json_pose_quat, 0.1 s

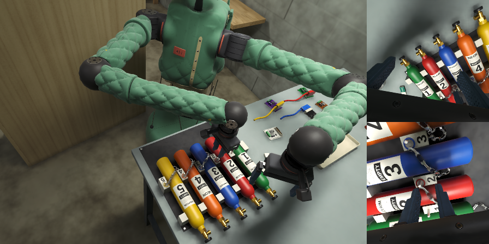R 663 267 88, 0 0 -100, -70 -72 0, 26. L 826 426 222, 0 0 -100, 0 -100 0, 110. Camera 1208 184 832, -65 -8 -76, -26 96 12
{"right": {"position": [0.663, 0.267, 0.088], "rotation": [0.001, 0.926, -0.377, -0.002], "gripper": 0.026}, "left": {"position": [0.826, 0.426, 0.222], "rotation": [0.000, -1.000, 0.000, 0.001], "gripper": 0.110}}

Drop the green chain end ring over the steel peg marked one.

{"right": {"position": [0.618, 0.256, 0.096], "rotation": [0.000, 0.925, -0.381, 0.001]}, "left": {"rotation": [0.001, -1.000, 0.000, 0.000]}}
